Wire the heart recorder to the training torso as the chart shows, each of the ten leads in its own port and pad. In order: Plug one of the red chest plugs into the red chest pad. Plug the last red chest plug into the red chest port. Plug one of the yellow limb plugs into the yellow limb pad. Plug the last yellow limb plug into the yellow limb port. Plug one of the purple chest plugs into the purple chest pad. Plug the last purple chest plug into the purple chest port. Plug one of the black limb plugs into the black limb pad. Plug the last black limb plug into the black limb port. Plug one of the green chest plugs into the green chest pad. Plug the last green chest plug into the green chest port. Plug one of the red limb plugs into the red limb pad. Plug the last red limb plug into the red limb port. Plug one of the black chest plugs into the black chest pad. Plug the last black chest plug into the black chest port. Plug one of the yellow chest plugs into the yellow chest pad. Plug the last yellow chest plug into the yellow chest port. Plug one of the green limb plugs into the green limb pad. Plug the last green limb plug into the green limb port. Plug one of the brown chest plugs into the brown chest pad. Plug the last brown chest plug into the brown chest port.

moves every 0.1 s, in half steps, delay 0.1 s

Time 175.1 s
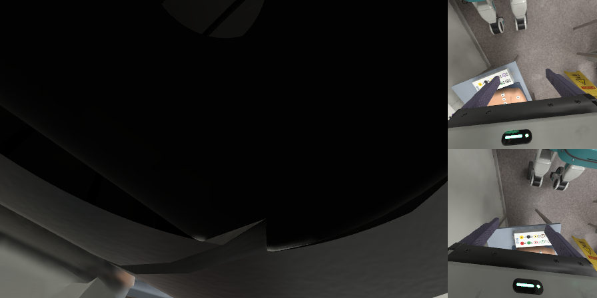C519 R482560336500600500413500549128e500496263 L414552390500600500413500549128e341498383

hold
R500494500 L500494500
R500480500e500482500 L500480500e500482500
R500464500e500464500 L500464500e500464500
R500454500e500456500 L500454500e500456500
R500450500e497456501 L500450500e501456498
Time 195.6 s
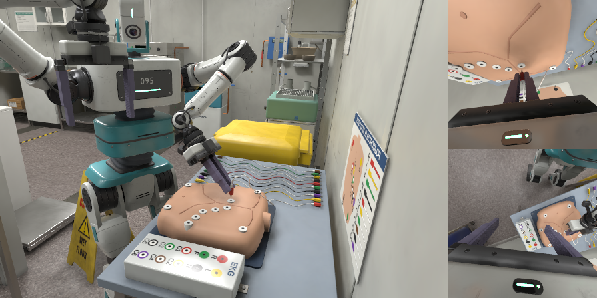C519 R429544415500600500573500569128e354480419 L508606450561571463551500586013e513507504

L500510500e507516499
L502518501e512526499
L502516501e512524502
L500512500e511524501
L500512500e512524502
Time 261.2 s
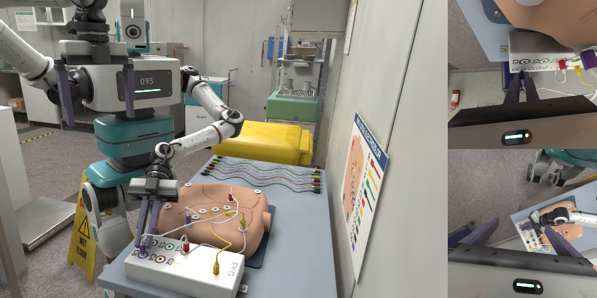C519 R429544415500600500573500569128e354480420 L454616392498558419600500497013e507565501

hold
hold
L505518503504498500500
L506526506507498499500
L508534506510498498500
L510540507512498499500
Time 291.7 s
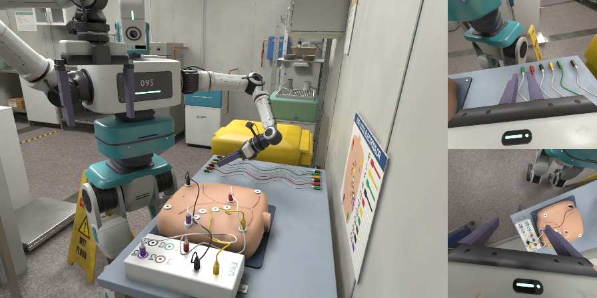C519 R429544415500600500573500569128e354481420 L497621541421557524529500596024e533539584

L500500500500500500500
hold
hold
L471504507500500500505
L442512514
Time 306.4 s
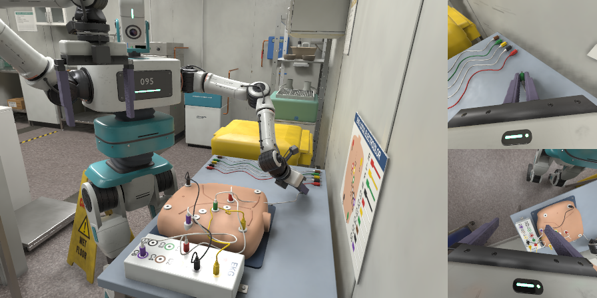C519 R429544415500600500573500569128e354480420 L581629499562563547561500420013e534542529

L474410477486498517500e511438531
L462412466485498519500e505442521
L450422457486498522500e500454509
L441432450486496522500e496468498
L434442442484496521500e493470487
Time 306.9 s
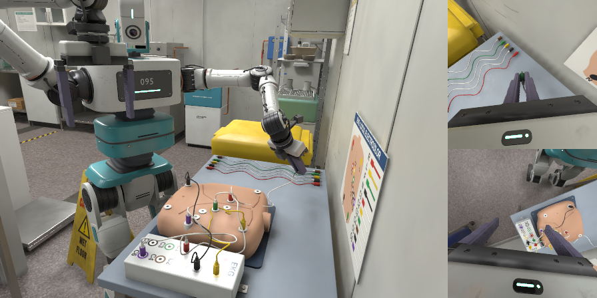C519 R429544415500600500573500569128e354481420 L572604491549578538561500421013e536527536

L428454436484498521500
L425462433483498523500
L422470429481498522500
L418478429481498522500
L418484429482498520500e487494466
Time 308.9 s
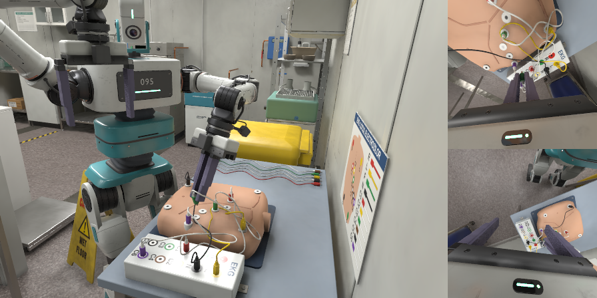C519 R429544415500600500573500569128e354480420 L483595412471592474568501427013e518537503

L446564453482498517500
L462566468485498515500
L480558482490498510500
L492540494
L499518497497500501500
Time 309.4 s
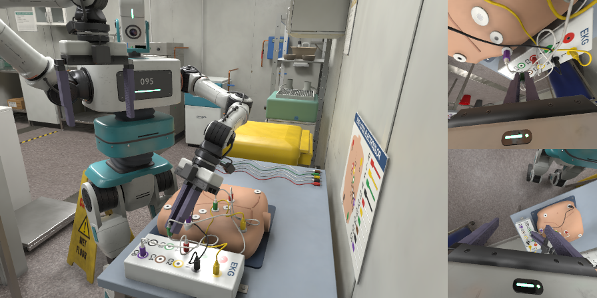C519 R429544415500600500573500569128e354480420 L470611401459583461569501428013e513551500

hold
hold
hold
L499510502
L497518501
L497518501
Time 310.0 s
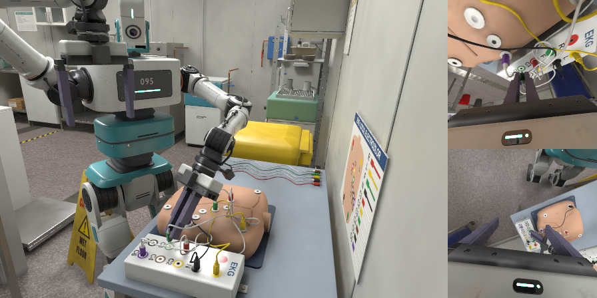C519 R429544415500600500573500569128e354480420 L470614401459582460569500428013e513553501

L500514500
L502514501501500498500
L502516501
L502514501
hold
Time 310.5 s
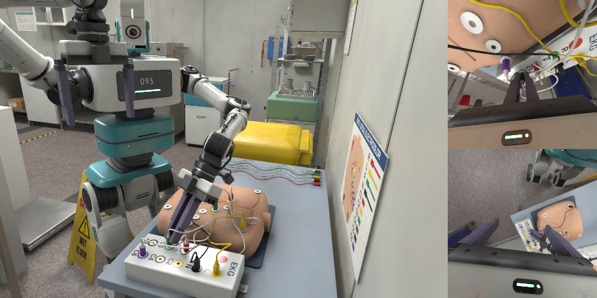C519 R429544415500600500573500569128e354480420 L469617401459582460569500428013e512555501

hold
L503518504504500497500
L504526505505500496500
L508532506
L509536509507500495500e494500494
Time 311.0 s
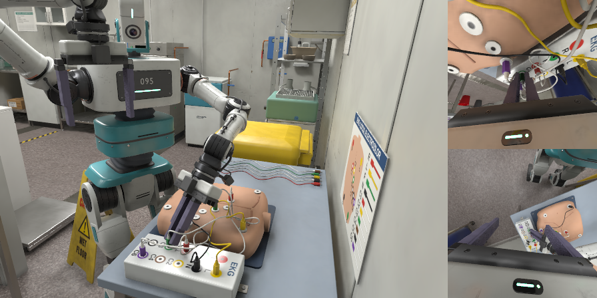C519 R429544415500600500573500569128e354480420 L469618401459582460569500428013e512555501

L509536509
L507532508
L503520504504500497500
L500508500500500500500
L498504499
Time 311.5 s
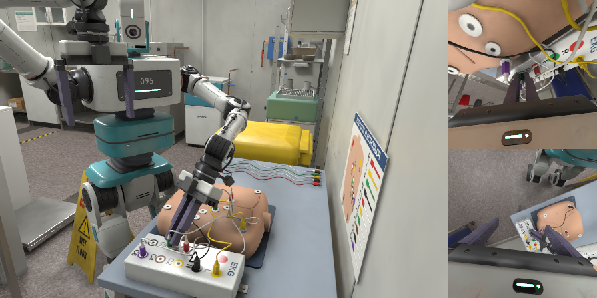C519 R429544415500600500573500569128e354480420 L470618401458582460569500428013e512555501

hold
hold
L498504499500500500510
L498504499500500500506
hold
hold
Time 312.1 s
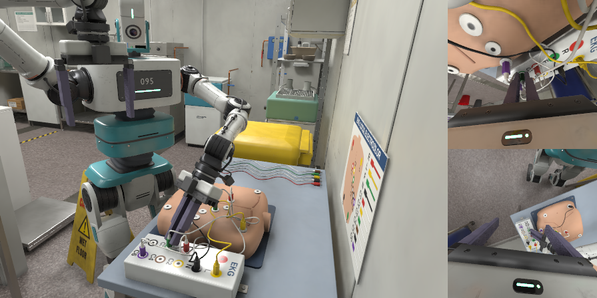C519 R429544415500600500573500569128e354480420 L470618401459582460569500428018e512555501

L497500501
L490474493
L482452483
L487464486
L495484493
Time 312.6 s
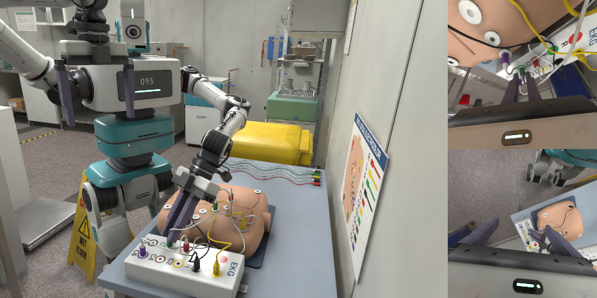C519 R429544415500600500573500569128e354480420 L467614399459582461569500428019e511552499

hold
hold
hold
L499490497497500501490
hold
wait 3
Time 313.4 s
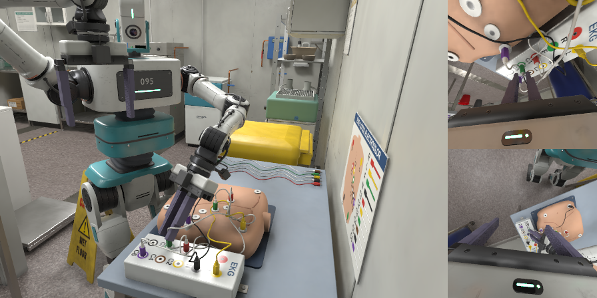C519 R429544415500600500573500569128e354480420 L467613399459583461569500428019e510552498

L498496499499500502497
hold
hold
hold
L500504500500500500500
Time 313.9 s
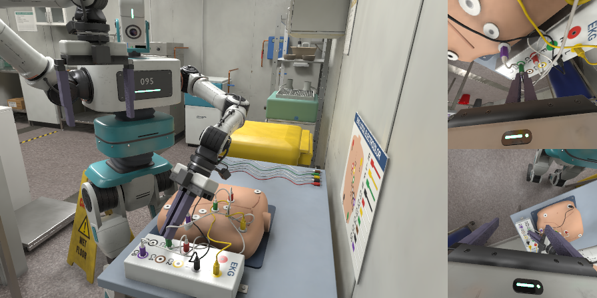C519 R429544415500600500573500569128e354480420 L467612398459582461569500428008e510552498

L501510503501500498500
L505524507504500497500
L510538510507502495500
L515554515510502494500
L514560517511502492500
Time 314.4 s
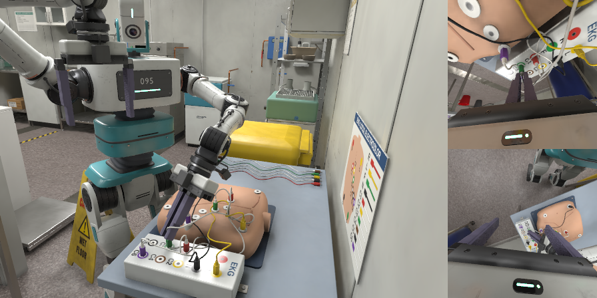C519 R429544415500600500573500569128e354480420 L467613399459583462569500427008e510552498

L512562516
L508558511507500495500
L502536505503498499500
L495516497501498503500e501504503
L493510496e496498498
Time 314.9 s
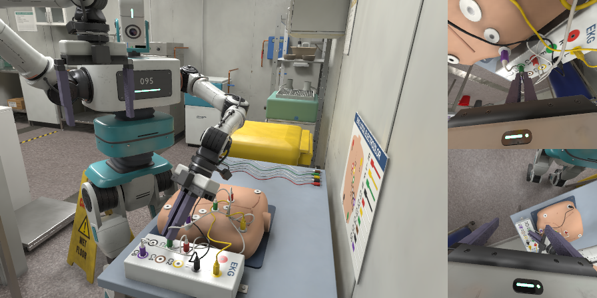C519 R429544415500600500573500569128e354480420 L468613399459582461569500428008e510552498

L496512498501500498500e496500498
hold
L499512502
hold
L499512502501500498515
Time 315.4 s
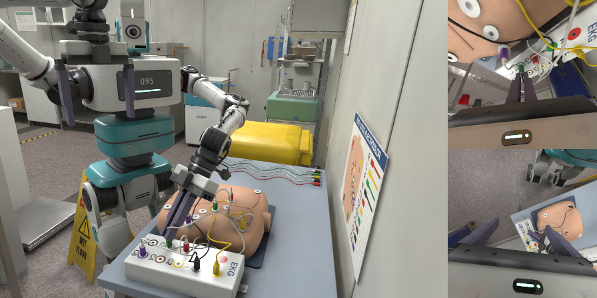C519 R429544415500600500573500569128e354480420 L467613398459582460569500428008e510552498

hold
hold
L499512502502500501500
hold
hold
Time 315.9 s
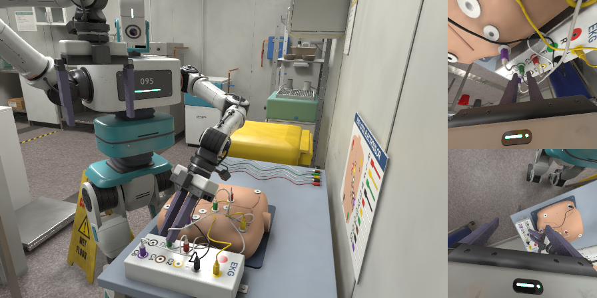C519 R429544415500600500573500569128e354480420 L467614398459582461569500428023e510552498

L502502501
L502500501
hold
L504508505
L509516509
L510522510
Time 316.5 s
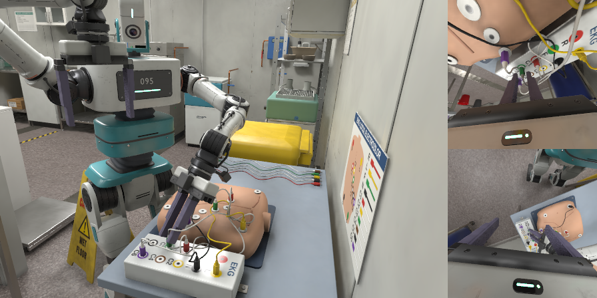C519 R429544415500600500573500569128e354480420 L468615399459582461569500428023e510553499

L510520507499500502500
L506512506
hold
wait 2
L502502501501500498490
L500502500500500500490
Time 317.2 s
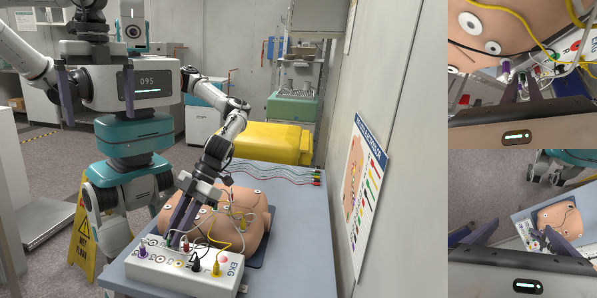C519 R429544415500600500573500569128e354480420 L469618401458582460569500428023e512555501

L500502500500500500490
L500502500500500500493
L500500500500500500493
L500500500500500500493
hold
hold
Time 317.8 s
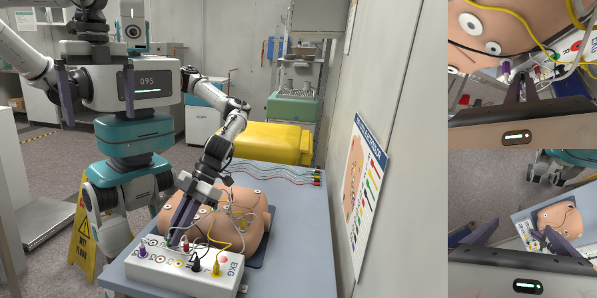C519 R429544415500600500573500569128e354480420 L469618401458582460569500428013e512555501

L500492500
L500482500
L500472500
L500468500
L500484500
hold
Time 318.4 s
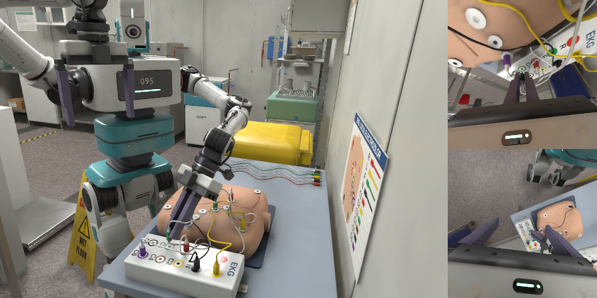C519 R429544415500600500573500569128e354480420 L469614401459582460570500428013e513553501

hold
hold
L503480504
L508458506
L513446509e519466508
L515444510
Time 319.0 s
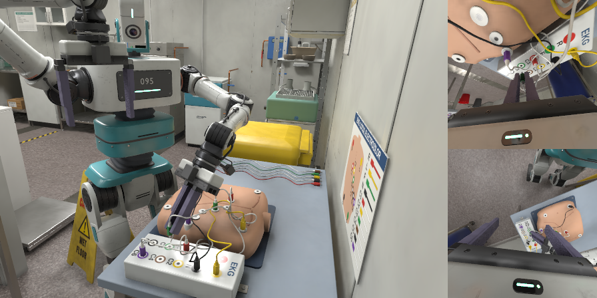C519 R429544415500600500573500569128e354480420 L470609401459582460570500428013e514551502

L513444509
L510450510
L506468506
hold
hold
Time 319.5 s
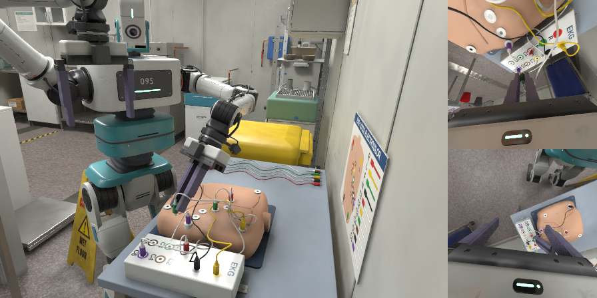C519 R429544415500600500573500569128e354480420 L473595404459582460569500428013e518543504

hold
L496476500
L494452499
L492442498
L489454499
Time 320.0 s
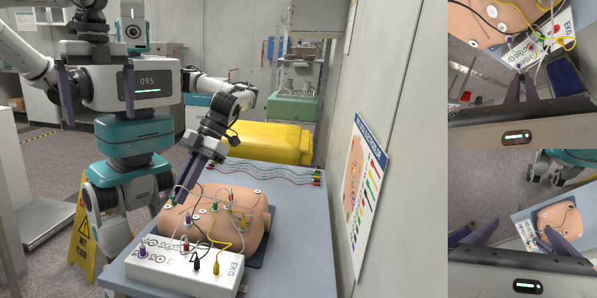C519 R429544415500600500573500569128e354480420 L472588404459582460570500428013e518541503

L484496496e496490495
L481540492
L489560494
L498558499
L509540505
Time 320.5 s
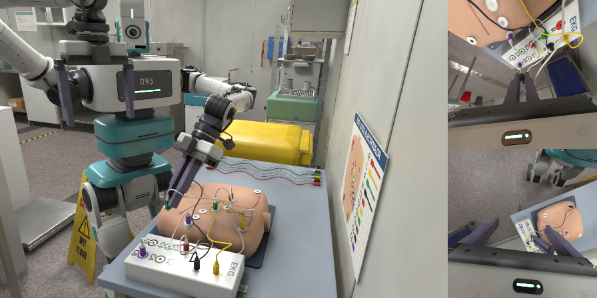C519 R429544415500600500573500569128e354480420 L469594402458582461569500428013e516541502

L520522506
L527508505
L527502505
L528500508
L527500512
